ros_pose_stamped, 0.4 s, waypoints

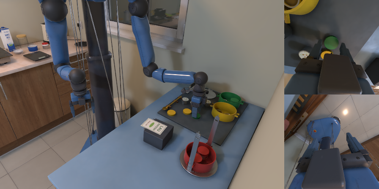R 270 -170 79, 0 0 -100, 0 -100 0, 94. L 445 460 41, 7 5 -100, 56 -83 0, 60. Base. Camera 1140 -186 716, -78 32 -53, 37 93 3
right_pose: {position: {x: 0.2704, y: -0.1695, z: 0.0789}, orientation: {x: -1.000, y: 0.000, z: 0.000, w: 0.000}}
right_gripper: {position: 0.0940}
left_pose: {position: {x: 0.4447, y: 0.4597, z: 0.0412}, orientation: {x: -0.955, y: -0.294, z: -0.042, w: 0.014}}
left_gripper: {position: 0.0604}
base: {forward: 0.0000, left: 0.0000, turn_left: 0.000}

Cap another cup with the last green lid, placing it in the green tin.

right_pose: {position: {x: 0.2703, y: -0.1698, z: 0.0788}, orientation: {x: -1.000, y: 0.000, z: 0.000, w: 0.000}}
left_pose: {position: {x: 0.4446, y: 0.4607, z: 0.0252}, orientation: {x: -0.955, y: -0.294, z: -0.042, w: 0.014}}
base: {forward: 0.0000, left: -0.0001, turn_left: 0.000}
